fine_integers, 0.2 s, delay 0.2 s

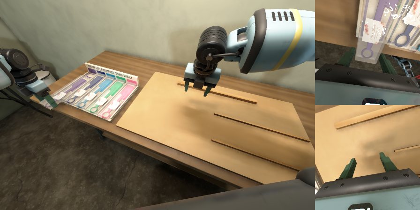R 558 -224 110, 23 -13 -96, -51 -86 0, 70. L 656 450 34, -5 3 -100, -52 -86 0, 72. Base. Head -8 49. Camera 218 -11 439, 65 -9 -75, -14 -99 0
55806,-22401,11012,29364,-8078,3921,6977,65627,45035,3374,-30108,8401,950,7169,0,0,0,-1412,8542

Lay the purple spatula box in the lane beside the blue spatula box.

55811,-22387,11002,29363,-8077,3925,6976,62558,46943,3584,-29583,8258,3132,7169,1,-11,-1,-1407,8549
